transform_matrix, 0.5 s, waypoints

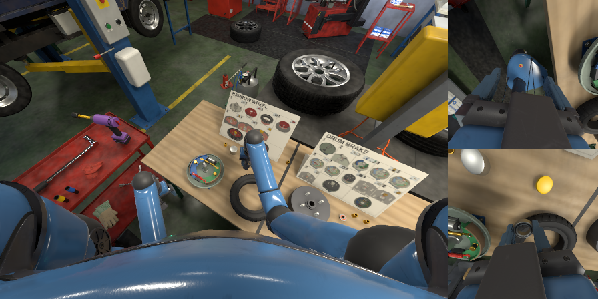R 498 -107 121, -1 0 -100, -10 -100 0, 39. L 308 302 106, 1 0 -100, 50 -86 1, 94. Base. Camera 100 3 892, 53 2 -85, 3 -100 0
right matrix: 0.995 -0.097 -0.005 0.498 -0.097 -0.995 -0.004 -0.107 -0.005 0.005 -1.000 0.121; gripper: 0.039
left matrix: 0.865 0.502 0.008 0.308 0.502 -0.865 -0.005 0.302 0.005 0.008 -1.000 0.106; gripper: 0.094
base: 0.000 0.000 0.000

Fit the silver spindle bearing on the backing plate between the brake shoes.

right matrix: 0.901 -0.434 -0.003 0.490 -0.434 -0.901 0.009 0.090 -0.007 -0.007 -1.000 0.167; gripper: 0.029
